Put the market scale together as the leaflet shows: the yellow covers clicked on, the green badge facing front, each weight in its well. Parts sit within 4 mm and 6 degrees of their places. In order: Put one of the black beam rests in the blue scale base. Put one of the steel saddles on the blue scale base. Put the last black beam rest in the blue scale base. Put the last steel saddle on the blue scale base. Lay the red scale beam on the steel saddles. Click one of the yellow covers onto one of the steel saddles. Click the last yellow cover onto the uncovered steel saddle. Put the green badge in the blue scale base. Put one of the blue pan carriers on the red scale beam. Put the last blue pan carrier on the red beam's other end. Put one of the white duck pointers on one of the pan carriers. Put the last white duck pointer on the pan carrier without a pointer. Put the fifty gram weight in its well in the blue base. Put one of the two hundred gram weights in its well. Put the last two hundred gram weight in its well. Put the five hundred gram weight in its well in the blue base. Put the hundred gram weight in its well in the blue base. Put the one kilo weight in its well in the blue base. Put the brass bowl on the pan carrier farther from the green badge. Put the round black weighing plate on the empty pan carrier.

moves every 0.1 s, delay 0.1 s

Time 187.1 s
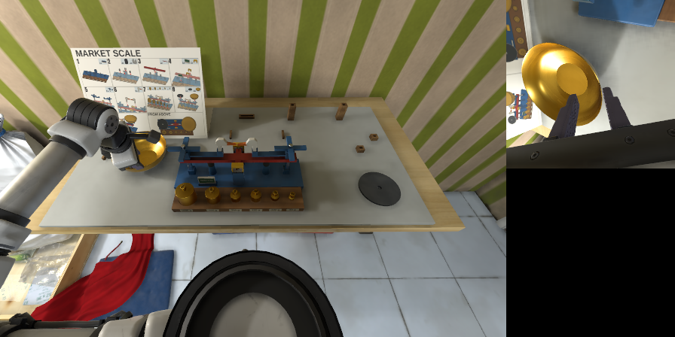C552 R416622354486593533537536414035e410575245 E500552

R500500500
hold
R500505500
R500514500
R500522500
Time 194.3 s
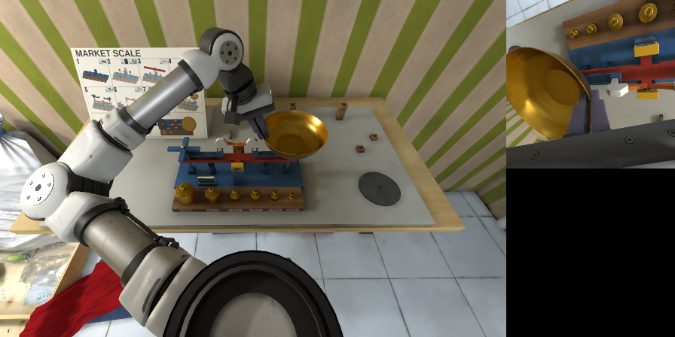C552 R508598355537593501407537498005e424576298 E500552

hold
hold
hold
hold
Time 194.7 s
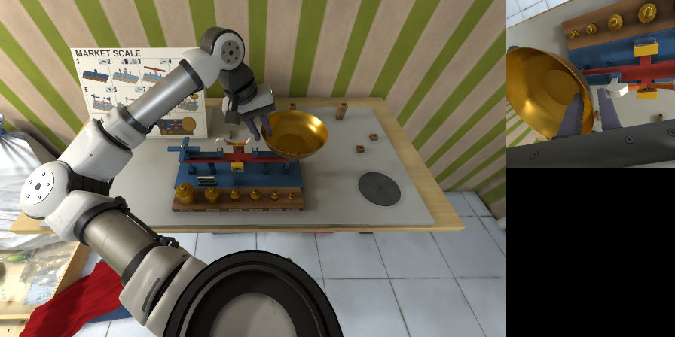C552 R508598355537593501407537498035e424576298 E500552

hold
hold
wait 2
R500490500
R501481500
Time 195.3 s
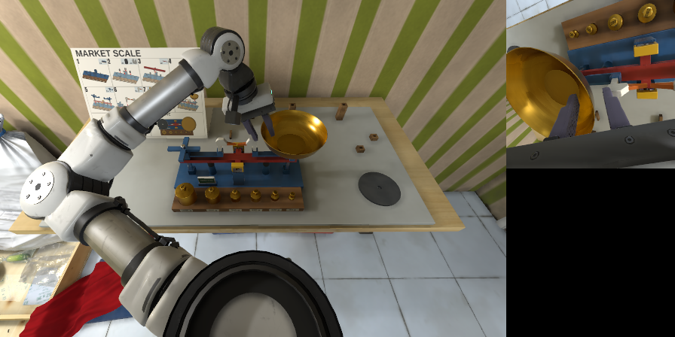C552 R508597355537593501407537498035e424575298 E500552

R505476500
R511479500500501500540
R522484501500501501540
R534491501500501502540
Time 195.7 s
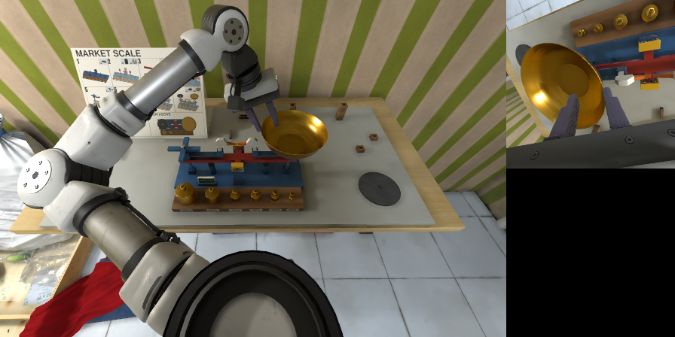C552 R513589355536593501407536499035e427569302 E500552

R548495501500502503540
R557497501500502503540
R562498501500502504534
R564499501500503505500
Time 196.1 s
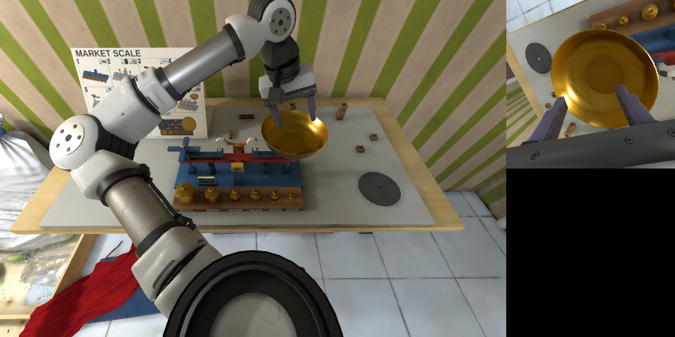C552 R534587356532595499405532501075e440562316 E500552

R565499501500503506500
R565499502501503507500
R565501502501504507500
R564504501501504507500
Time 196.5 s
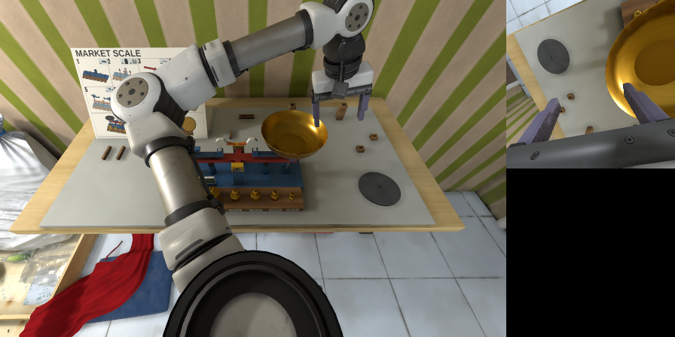C552 R560587356522598498403522506090e464553330 E500552

R562510501501504506500
R558516502501504506500
R553524502501503506500
R547531502501503506500
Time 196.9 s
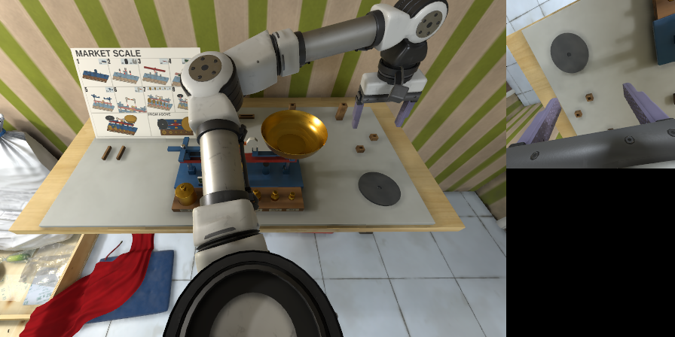C552 R583593357512599498401512512090e489551337 E500552

R540538501501503505500
R533544502501503505500
R526550502501502504500
R521556501501502504500
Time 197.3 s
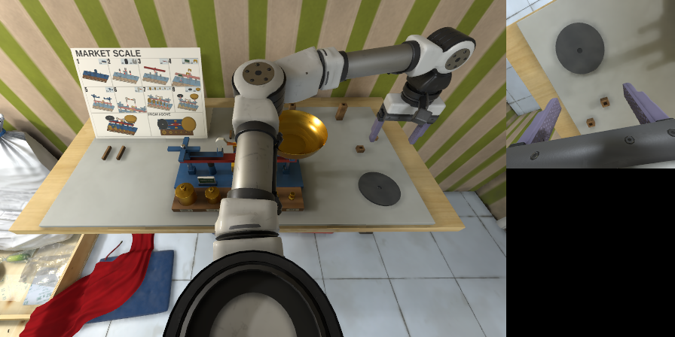C552 R598610357505600499401505515090e506557339 E500552

R515559501501502504500
R509558501501502503500
R505548501501502502500
R501536500
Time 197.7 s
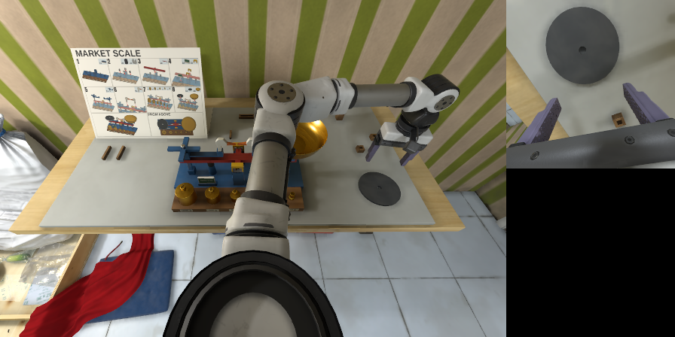C552 R602633357500600500402500518090e513567339 E500552

R500519499
R500507500
hold
hold
hold
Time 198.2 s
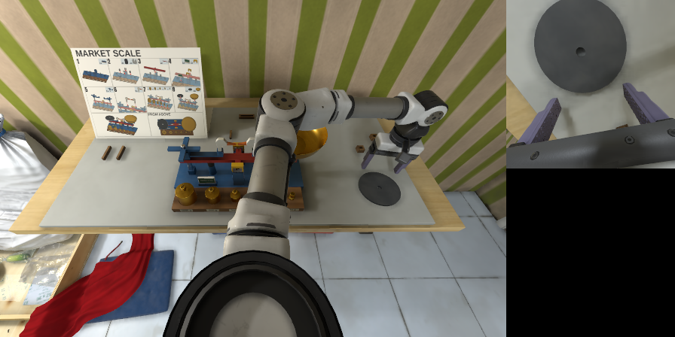C552 R602637357500600500402500519090e514570340 E500552

R500507500
R500513500
R500516499
R500512498
R498507490
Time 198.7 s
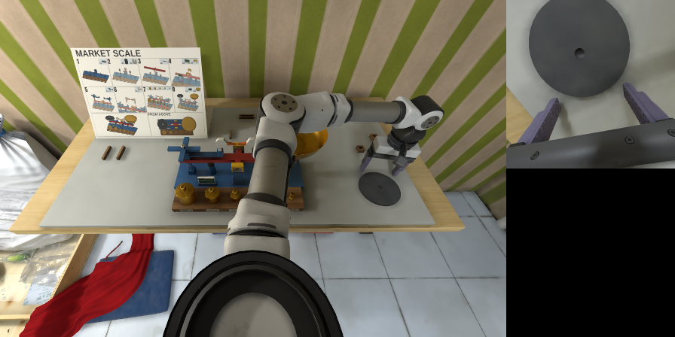C552 R602642357500600500402500519090e514572340 E500552

R496503481
R494501470
R493500461
R492500456
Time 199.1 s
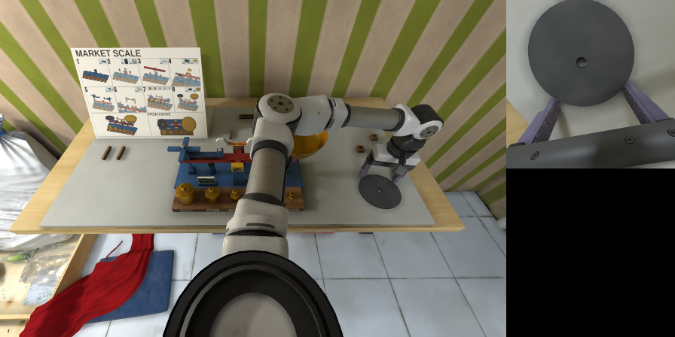C552 R601643348500600500402500519090e510572340 E500552

R492500457
R492500464
R494499472
R497498484
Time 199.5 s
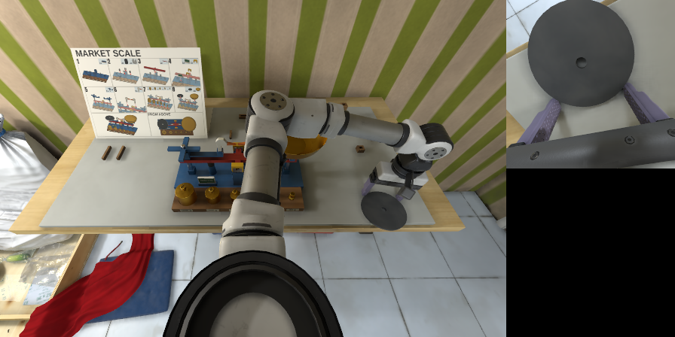C552 R597643333500600501402500519090e508570340 E500552

R499496494
R500487501
R501477503
R501469503
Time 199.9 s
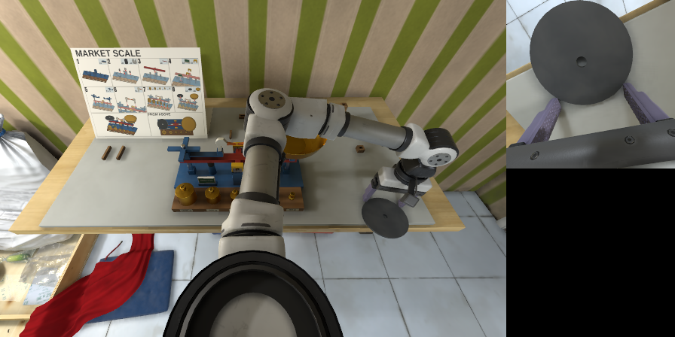C552 R597640331500600500402500519090e507568340 E500552

R500468501
R500478500
R499491500
hold
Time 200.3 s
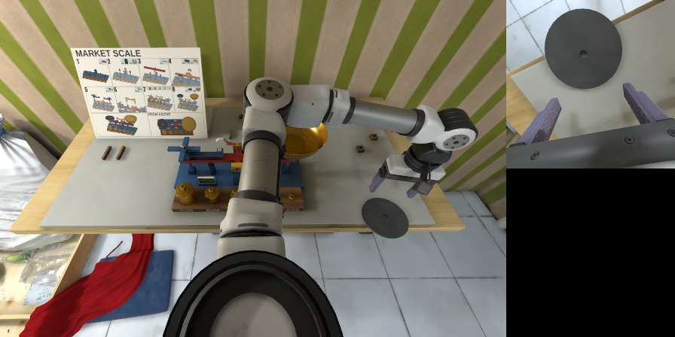C552 R597630331500600500402500519090e507563340 E500552

hold
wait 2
R501500500
R501500501
hold
